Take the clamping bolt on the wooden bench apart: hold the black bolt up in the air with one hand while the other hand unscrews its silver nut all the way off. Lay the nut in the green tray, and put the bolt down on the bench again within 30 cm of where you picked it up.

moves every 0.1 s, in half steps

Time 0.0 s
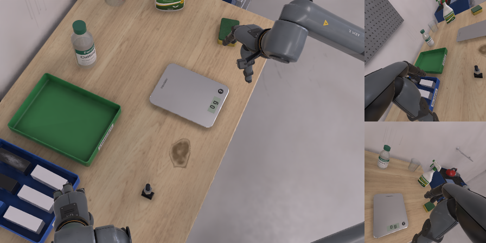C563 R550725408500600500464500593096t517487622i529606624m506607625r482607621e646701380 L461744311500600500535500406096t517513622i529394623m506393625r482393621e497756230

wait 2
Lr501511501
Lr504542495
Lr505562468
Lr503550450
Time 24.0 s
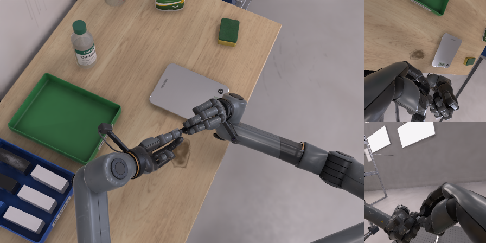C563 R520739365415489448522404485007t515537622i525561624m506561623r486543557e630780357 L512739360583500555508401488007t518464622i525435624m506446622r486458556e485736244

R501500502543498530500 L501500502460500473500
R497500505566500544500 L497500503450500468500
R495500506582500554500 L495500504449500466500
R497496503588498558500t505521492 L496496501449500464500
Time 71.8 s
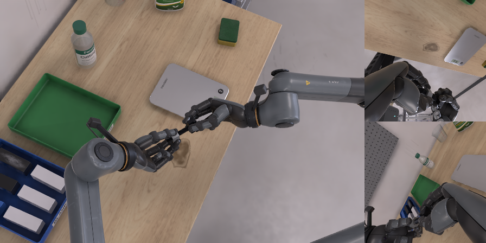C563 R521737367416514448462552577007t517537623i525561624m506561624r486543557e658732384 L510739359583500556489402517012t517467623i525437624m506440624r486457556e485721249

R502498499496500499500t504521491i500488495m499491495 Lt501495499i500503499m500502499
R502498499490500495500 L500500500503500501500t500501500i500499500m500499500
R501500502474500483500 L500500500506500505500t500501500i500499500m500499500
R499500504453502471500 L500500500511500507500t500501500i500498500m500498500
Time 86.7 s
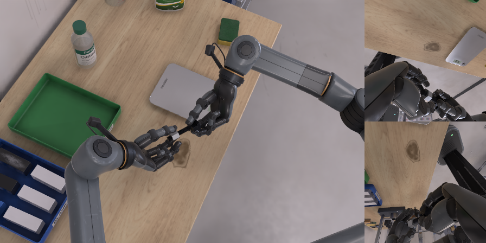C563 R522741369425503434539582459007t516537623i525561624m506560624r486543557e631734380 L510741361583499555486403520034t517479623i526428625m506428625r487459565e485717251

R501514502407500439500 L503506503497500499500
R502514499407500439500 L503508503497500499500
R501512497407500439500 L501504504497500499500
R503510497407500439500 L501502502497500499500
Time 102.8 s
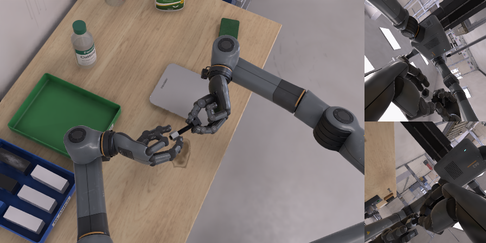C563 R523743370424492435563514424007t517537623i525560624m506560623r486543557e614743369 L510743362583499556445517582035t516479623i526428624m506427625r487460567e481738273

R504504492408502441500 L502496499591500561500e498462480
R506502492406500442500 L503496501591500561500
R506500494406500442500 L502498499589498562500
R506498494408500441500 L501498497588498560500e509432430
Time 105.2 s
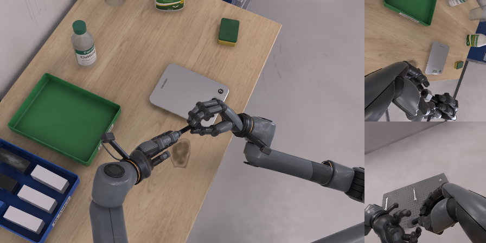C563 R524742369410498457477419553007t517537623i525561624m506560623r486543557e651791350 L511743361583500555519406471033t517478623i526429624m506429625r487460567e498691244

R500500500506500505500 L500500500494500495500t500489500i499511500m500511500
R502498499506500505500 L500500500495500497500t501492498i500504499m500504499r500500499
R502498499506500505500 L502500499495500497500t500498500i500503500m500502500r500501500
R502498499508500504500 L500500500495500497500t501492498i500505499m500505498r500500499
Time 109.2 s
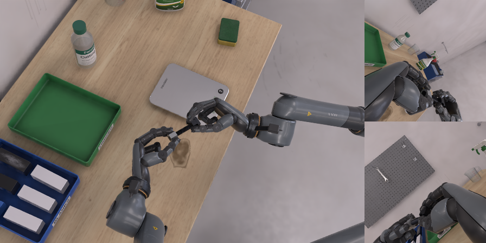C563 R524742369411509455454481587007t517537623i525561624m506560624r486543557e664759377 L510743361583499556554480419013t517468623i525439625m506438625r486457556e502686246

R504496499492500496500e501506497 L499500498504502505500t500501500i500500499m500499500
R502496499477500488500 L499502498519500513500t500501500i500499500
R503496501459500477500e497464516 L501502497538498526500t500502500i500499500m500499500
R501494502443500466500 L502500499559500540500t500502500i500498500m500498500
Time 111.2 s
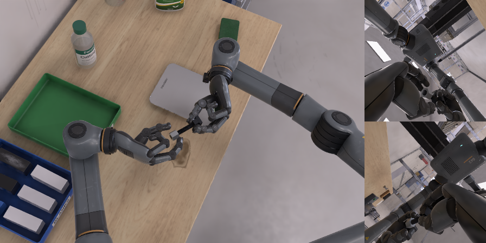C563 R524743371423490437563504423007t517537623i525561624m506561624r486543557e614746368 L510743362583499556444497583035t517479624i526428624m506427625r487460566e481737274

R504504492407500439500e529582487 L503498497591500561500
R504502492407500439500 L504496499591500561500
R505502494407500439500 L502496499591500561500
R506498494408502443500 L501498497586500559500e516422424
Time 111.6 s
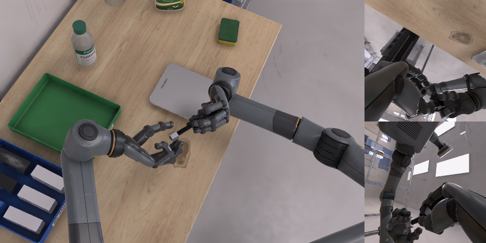C563 R524743370417487445547430447007t517537623i525561624m506561624r486543557e623765365 L510743362583499555463425554035t517479624i526428624m506427625r487460566e481728263

R506496492408502443500 L501496496582498554500
R506496494410500442500 L505498496574500548500e554346439
R505496494413500446500 L508500499561500541500
R504496499413502446500 L501500502561496541500
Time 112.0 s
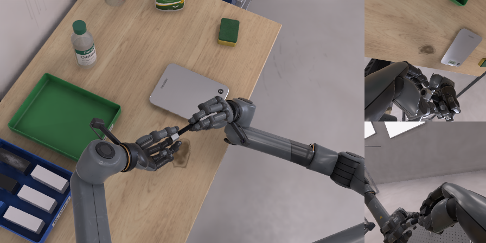C563 R524742369412490453508401506007t517537623i525561624m506561624r486543557e641784357 L511743361584499554496400505035t517479624i526428624m506427625r487460566e491700250

R502496499412502442500 L496502499568496543500
R501496496433502454500 L492500496553496534500
R500498494470502478500 L494500495524496516500
R499500498
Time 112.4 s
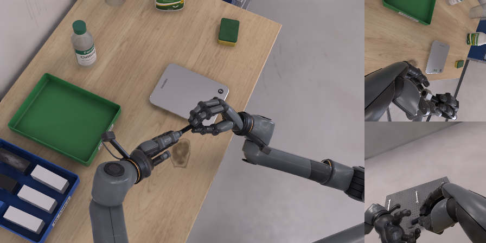C563 R525742369410497456479416550007t517537623i525561624m506561624r486543557e651791350 L511743361584500555520407470035t517479624i526428624m506427625r487460566e499690244

hold
hold
hold
R501496496503502503500 L501498497499500498500t500496500i500503500m500503500
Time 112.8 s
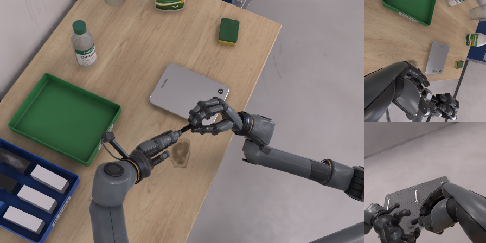C563 R525742369410497457479416550007t517537623i525561624m506561624r486543557e651791350 L511743361583500555520407470035t517479624i526428624m506427625r487460566e499690244

R501498496506502505500 L500498500497500497500t500491500i499508500m500509500
R500500500508500504500 L500498500494500495500t500488500i499511500m500512500
R501500502508500504500 L500500500494500495500t500496499i500501500m500502499
R502498499508500506500 L500500500494500495500t501487497i500506499m500505498r500500498
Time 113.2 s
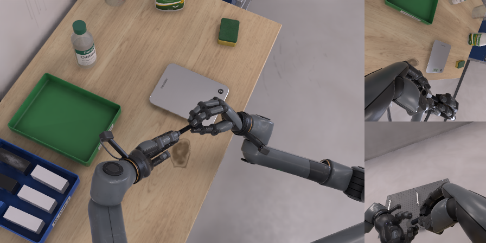C563 R525742369410497457482413546007t517537623i525561624m506561624r486543557e650791350 L510743361583499555517405473017t517470624i525436625m506437625r487460566e499690245

R502498499508500506500 L502500499495500497500t501495499i500503499m500503499r500499500
R500498500506500505500i499486495 L502498499495500497500t502486496i499509498m500509498r500500498
R500498500511500507500 L500500500490500495500t503478492i499512497m500512496r500500497
R500500500532500521500 L501500502473500481500t503476490i499512496m500512495
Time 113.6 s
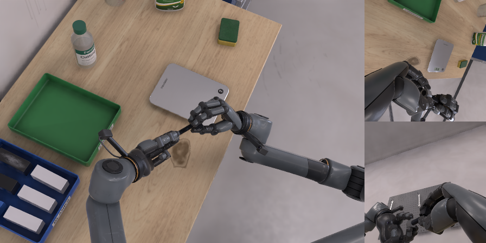C563 R525742369410496457485410541007t517537623i525561624m506561624r486543557e649790351 L511743361583500555515404476013t517468623i525438624m506438624r487460565e498691246

R498504501556500537500 L501500502454500468500t503475490i499512496m500513494r500500497
R497506503575500550500 L501500502447502464500t503475490r500500497
R495506504588500558500 L498498501447502464500
R494504502595498560500 L496498499444500461500t503477491i499511496m500513495r500500497e435650533
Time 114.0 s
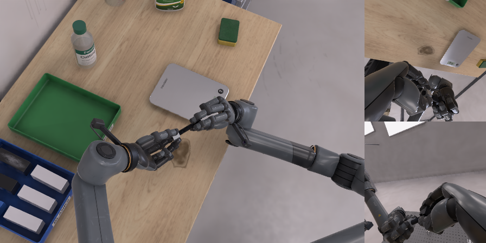C563 R525743369412488453519402489007t517537623i525561624m506561624r486543557e638782358 L511743362583499555490401514012t517467623i525439624m506438624r487460560e489704251

R494502502592498559500 L495500497439500459500t503479492i499510497m500512495
R497500505595500562500 L500500500425502450500t502480493i499509497m500511495r500499498
R500500506598500563500 L503500501410502441500t502481493
R501498508597500561500 L503500501404502436500t502483494i499508497m500510496r500499499
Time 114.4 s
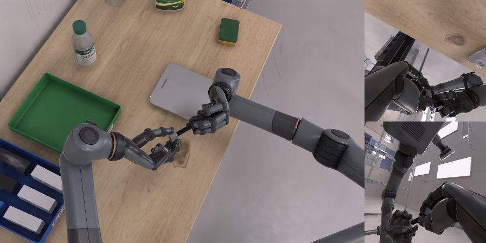C563 R524743369419485444555449434007t517537623i525561624m506561624r486543557e619760366 L510743361583500556458433561012t516467623i525439624m506438624r487459558e481729264

R500496506597500561500 L500498500404502434500r500499499
R499492504597498561500 L499498498405502433500r500499499
R501492504600500563500 L501500497403502432500r500499499e503536524
R501494504597500561500 L501500497404502434500
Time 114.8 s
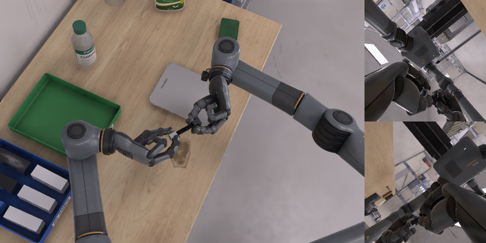C563 R523743370424491436562521424007t517537623i525561624m506561624r486543557e617743371 L510743362583500556444503583012t516467623i525439624m506438624r486458557e481739274

R503494503597500561500 L501500497402500435500
R503492503600500563500 L501500497402500435500t503481494m500511496
R504492499600502563500 L501500496404500434500e499482452
R504492499600502565500 L500500494401500433500
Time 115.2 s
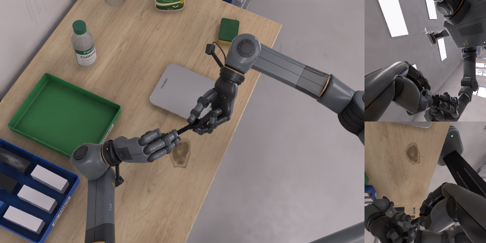C563 R523742371426503433535587466007t517537623i525561624m506561624r486543557e633736381 L510743361584500555466578552012t517468623i525439624m506439625r486457556e481740267

R506494498598500565500 L501498496402500435500t502482494
R508494498598500563500 L501498497402500435500t502483494i500507498m500509496
R507494496598502563500 L501498497402500435500t502484495
R507496496596502564500 L501498496402498437500i500505499
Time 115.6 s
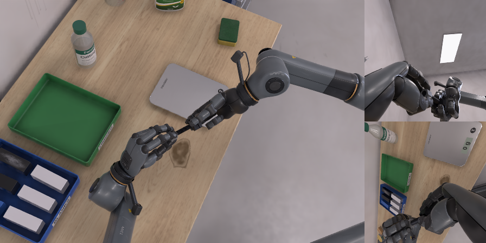C563 R523741371421514440489593536007t517537623i525561624m506561624r486543557e652736384 L510743361584499555512598483012t516468623i525439624m506439625r486457556e482726255

R508496493596500564500 L501498497400500435500t502485495m500508496
R510498493591500561500 L503500497400500435500t502486495
R508500493586500559500 L503500497402500437500t502487496
R508500493583500557500 L501500497405500440500t502487496e568386476
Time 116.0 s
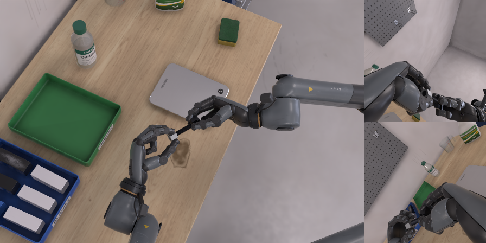C563 R524741370414514451455526586007t517537623i525561624m506561624r486543557e663741383 L510743360583499555552536422013t516467623i525439625m506438625r486457556e491700248

R506498492581500556500e516632459 L499498498410500442500t502485495m500510496
R506500494559500542500e505620456 L499498498437500459500
L501500497472500484500
R501498497504500507500
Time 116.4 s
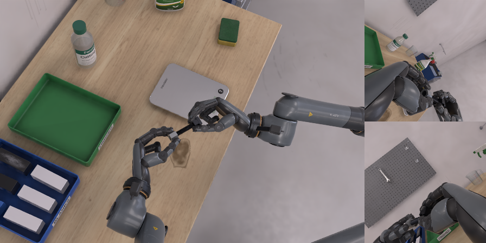C563 R525741370411509456455477586007t517537623i525561624m506561624r486543557e665760377 L510743360583498556555483418013t517467623i525439625m506438625r486457556e501687246

R501496497499500503500
L499500498t502487496m500509496
R504496499496500499500 L501498497501500504500t501494498i500502499m500504498
R504496499491500499500e502502499 L501498497504502507500t500501500i500499500m500499500
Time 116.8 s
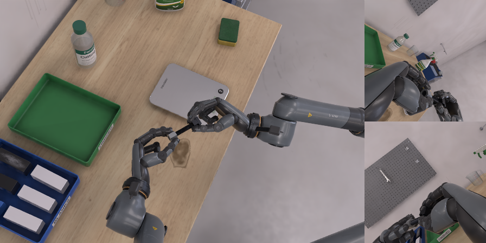C563 R524741370411509456455477586007t517537623i525561624m506561624r486543557e665760377 L510743360583499556555483418013t517468623i525438625m506438625r486457556e502686246

R504496499477500488500e501490504 L502500499519502515500i500499500
R502496499459500477500 L502502499538500526500t500502500i500499500m500499500
R500496500443498466500 L502500499559500540500t500502500i500498500m500498500
R499496503430498457500e486426528 L502500499578500553500t500504500i500497500m500496500
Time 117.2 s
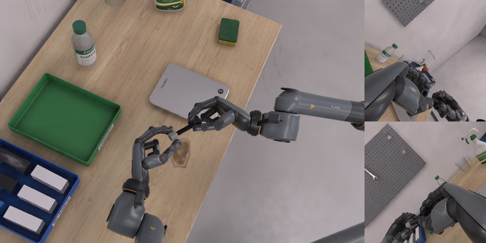C563 R524741370412511454454501589007t517537623i525561624m506561624r486543557e664753380 L510743360583499556555506417017t517470623i525436625m506436625r486457556e496694246

R497496505421500450500 L502502499588500560500t500509500i501491500m500490500r500502504
R497498503415500443500 L501502502591500561500i501492500m500493499r500501505
R497500503410498442500 L501502502593500561500r500501505
R497500503408498443500 L503502501592500559500i500499500r500501506
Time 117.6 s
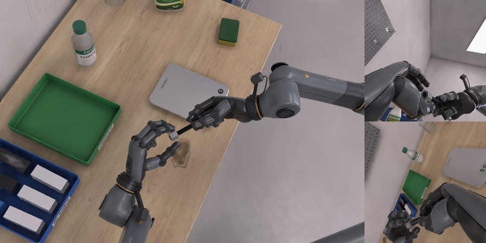C563 R524741371418515445471573562007t517537623i525561624m506561624r486543557e656742383 L510743361583500555532582452035t517478623i526427625m506427624r487459561e485717252

R499500504408498441500 L503500501592500559500r500501505e478600543
R499500503407498439500 L503500501591500561500
R499504503407500439500 L503500503591500561500r500500502
R498506501408500441500 L501500504591500561500e496552560
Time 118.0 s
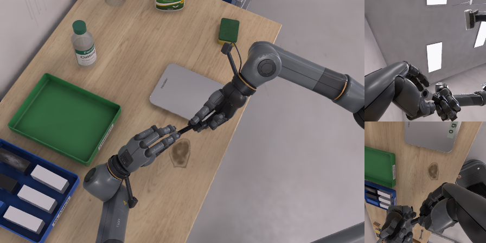C563 R524742371424509436512599500007t517537623i525561624m506561624r486543557e640739382 L510743361583500556489598517035t517479623i526428625m506427624r487460566e481736262

R500506500408500441500 L501498502591500561500
R499506498408500441500 L503496501591500561500
R501508496408500441500e425510467 L503496501591500561500
R501508496408500441500e434514464 L501496502589500562500
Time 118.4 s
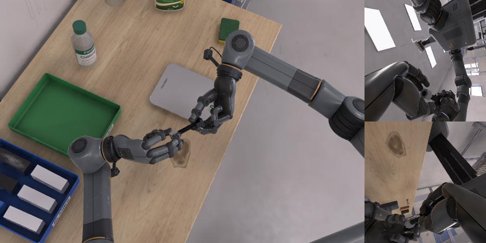C563 R524742371426499433547571447007t517537623i525561624m506561624r486543557e624740376 L511743362583499556456561566035t517479623i526428625m506427624r487460567e481741272

R501506496407500439500 L500496500589500562500
R503504495408500441500 L500494500589500562500e498466492
R504504492408500441500 L502496499591500561500
R504504492408500441500 L502496499591500561500
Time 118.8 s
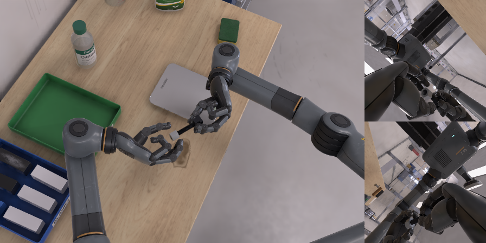C563 R525743371422489438563487423007t517537623i525561624m506561624r486543557e615749369 L510743362583499556446474580035t517479623i526428625m506427624r487460567e481735272

R504502492408500441500 L502498499591498561500
R506500492408500441500 L501496497591498561500e509434428
R506498494408500441500 L503498495583500556500
R506496494406502442500 L503496495575500550500
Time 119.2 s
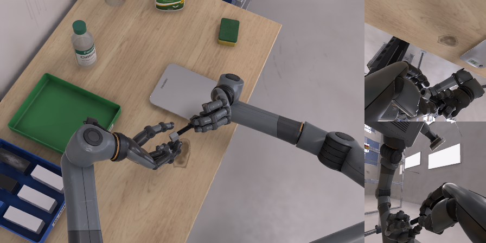C563 R525743370416486447540419457007t517537623i525561624m506561624r486543557e628770365 L510743362583499556472413540035t517479623i526428625m506427624r487460567e482722258

R505496494408502441500 L504498499561500541500
R505494494408502441500e590578454 L504500501551500536500e560356470
R505494496408502441500 L505502503556498537500
R503496497408500441500 L498500501565496540500
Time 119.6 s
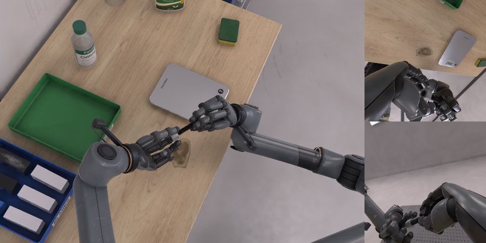C563 R525742369411491455503401513007t517537623i525561624m506561624r486543557e646786356 L511743361584500554497400504035t517479623i526428625m506427624r487460567e493696250

R503496497434502458500 L494500495548496533500
R501498496473502481500 L492500494521496514500
R497500499494502495500
hold
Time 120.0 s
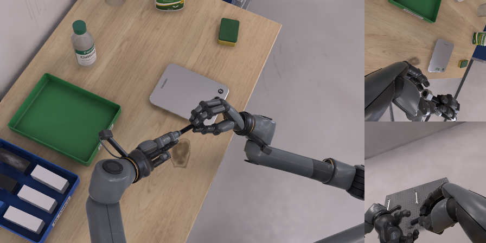C563 R525742369410497457480415549007t517537623i525561624m506561624r486543557e652790351 L510743361583500555515404477035t517479623i526428625m506427624r487460567e498690246

hold
hold
hold
R499498496504500501500 L502498499497500499500t500497501i500504500m500503501
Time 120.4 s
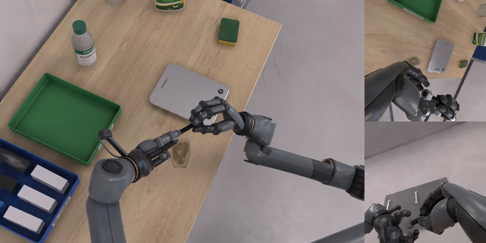C563 R526742369410497458480415549007t517537623i525561624m506561624r486543557e652790351 L510743361583500555515404477035t517479623i526428625m506427624r487460567e498690246

R499500498508500504500 L503500501497500497500t500491501i499510500m500509501
R500500500508500504500 L501500502494500495500t500488500i499511500m500512500
R500500500508500504500 L500500500494500495500t500495499i500503499m500503499
R502500499508500504500 L501498497494500495500t501486496i499507498m500507497r500500498
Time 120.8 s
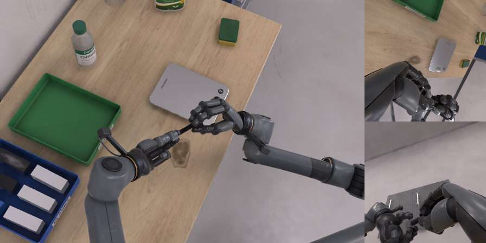C563 R525742369410497457482412544007t517537623i525561624m506561624r486543557e652790352 L511743361583499555512403480017t517470624i525437625m506437625r487460567e498691246

R502500499506500506500 L499498498495500497500t502479493i499511497m500509496r500500497
R500498500506500506500 L500500500495500497500t501488496i499508498m500506498r500500497
R500498500511500507500 L500500500490500495500t502487496i499508498m500507498r500500497
R500500500532500521500 L500500500474500483500t502484495i499509497m500508497r500500497
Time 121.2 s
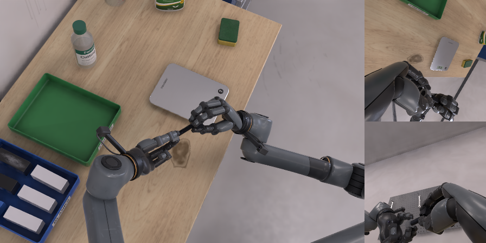C563 R525742369410495457486409539007t517537623i525561624m506561624r486543557e651789353 L511743361583500555510402485013t517468623i525439624m506438624r487460563e497691247

R501502502558500538500 L503500501457502472500t503482494m500509497r500500497
R497506505577498551500 L501500502452502467500t503480493i499510496m500509496r500500497
R495506504590498558500 L496500501452500467500t503479493m500510496r500500497e438632517
R494504502595500562500 L493500498446500463500t503477491i499511496m500511495
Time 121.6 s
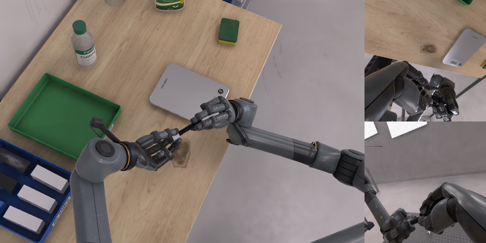C563 R525743369413488453520403487007t517537623i525561624m506561624r486543557e638780361 L511743362583500556487403519012t516467623i525440624m506438624r487460559e487708252

R495502504593500561500 L495500497436500457500t503476491i499512496m500512495r500499498
R498500507595498562500 L500500500420502448500t503478491m500511495
R501498510597498561500 L503498501412502440500t503479492i499511496r500499499
R501496510598500563500 L503498501406502435500t503480493i499510497m500510496r500499499
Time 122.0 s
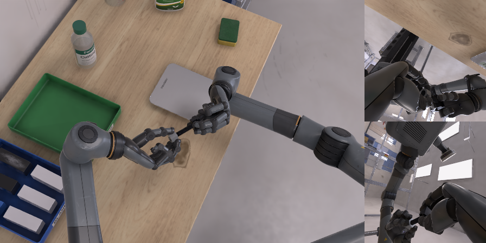C563 R524743370419485443556452433007t517537623i525561624m506561624r486543557e619758367 L510743361583500556455438565012t516467623i525439624m506438624r487459557e481731265

R500496506597500561500 L499500498406502435500t503482494r500499499
R499494504597500561500 L499500496406502435500t503483494i499509497m500509496r500499499e503536535
R502492506597500561500 L501498496404502436500t503484495i499508497
R504494505600500563500 L501498497404500436500t503485495m500508497
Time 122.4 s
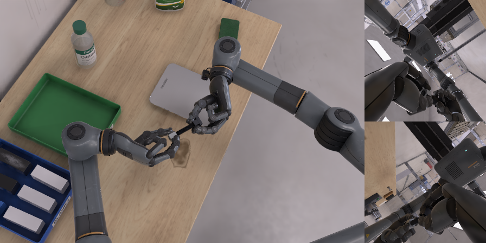C563 R524743370425492435559534427007t517537623i525561624m506561624r486543557e618742372 L510743361583500555446519582012t517467623i525439624m506438624r486457556e481740273

R504494505599500561500 L501500497406500435500t502486495
R503494503597500561500 L499500496406500435500m500507497
R504492501597500561500 L499500496406500435500t502485495e499480452
R506492498597502561500 L499500496404500436500t502482494m500508496
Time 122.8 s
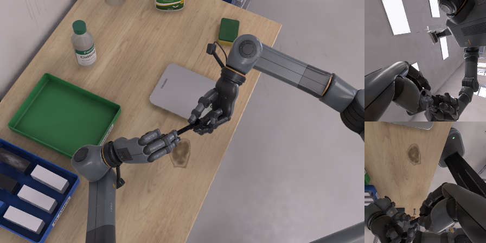C563 R523742371425505434528593476007t517537623i525561624m506561624r486543557e635736381 L510743361584500555473586542012t517468623i525440624m506438624r486457556e481740267

R506494498598502563500 L501498496405498438500t503481493i499509497m500509496
R508494498598500563500 L501498496404498436500t503480493
R508494498598500563500 L501498497404498436500
R508496498598500563500 L499500498404500436500m500510496
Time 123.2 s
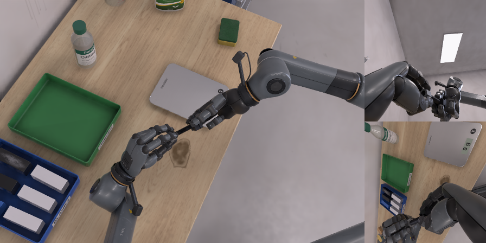C563 R524741371421514441482588545007t517537623i525561624m506561624r486543557e653735384 L510743361583499555518595474012t516467623i525440624m506438624r486457556e483726254

R510496497596500564500 L499500498402500437500
R509496495588500560500 L501500497402500437500t503481494
R509498495581500556500 L501500497405500438500
R508500493580500554500 L501500497405500440500t503483494m500509496e569382480
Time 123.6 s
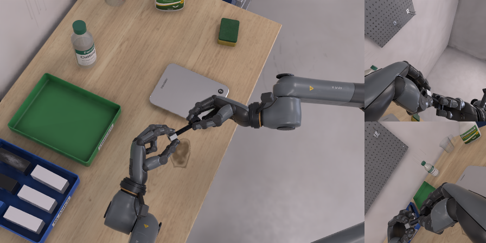C563 R524741370415515450457535583007t517537623i525561624m506561624r486543557e664739383 L510743361584498555549548427012t516467623i525440624m506438624r486457556e491700249

R506500494578500553500e516628464 L501500497411500444500t503484495i499508497
R507500496552500538500e507610464 L499500496440500464500t503485496i499507498m500508497e550442484
R506500498520500517500e503554478 L499502498475500487500
Lt502486496
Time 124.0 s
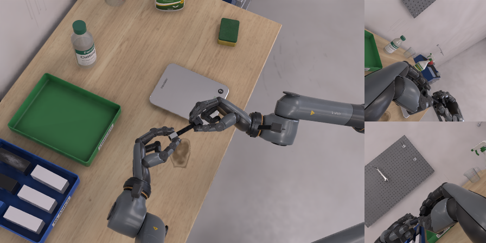C563 R525741370411510455454481587007t517537623i525561624m506561624r486543557e665757378 L510743361583499556555488417012t517467624i525440624m506438624r486457556e501688246

L497502497t502487496i500506498m500507497
Lt502490497i500505499m500506498
R504496501496500499500 L501500497501500504500t501496499i500502499m500502499
R504496501491500497500 L504500499506500506500t500501500i500500499m500499500
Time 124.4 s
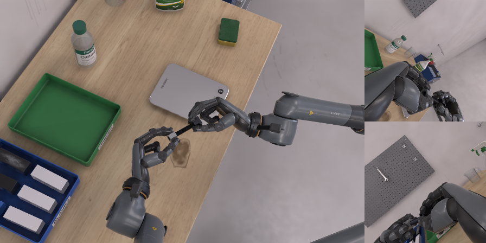C563 R525741370411510455454481587007t517537623i525561624m506561624r486543557e665758378 L510743360583499556555488417013t517468624i525439625m506438625r486457556e501687246

R503496501477500488500e500486506 L501502497520500517500i500499500
R500496500459500477500t505523490i499485494 L501502497539500530500t500502500i500498500m500499500
R500496500445500465500 L502502499562500543500t500502500i500498500m500498500
R499496503434500456500 L503500501580500554500t500505500i500496500m500496500r500500501
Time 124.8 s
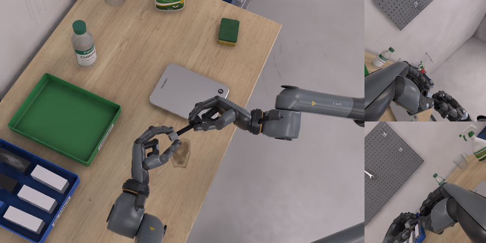C563 R525741370413512453454513588007t517537623i525561624m506561624r486543557e664750381 L510743360583500556554523419018t517470624i525436625m506435625r486457556e495695247

R498498507424500451500e472444517 L501502502588500560500t500510500i501490500m500490500r500501505
R497498505416500447500 L501502502591500561500t500508500i501492500m500493500r500503506
R497500503410500442500 L503502501593500561500r500502507
R497498503408498441500 L503500501592500559500r500501505
